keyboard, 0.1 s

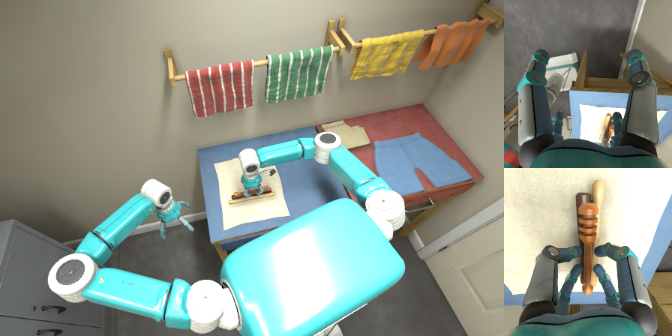R -44 1013 564, 1 100 -1, -55 0 -83, 29, tips 0 -21 123, 21 0 122, 0 21 122, -22 0 122. L -326 929 394, 1 100 -1, -87 1 49, 126, tips 0 73 123, 73 0 123, 0 -73 123, -73 0 123. Base. Camera 1868, -4 83 56, 100 5 0

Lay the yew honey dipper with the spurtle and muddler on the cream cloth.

R> f2 x15
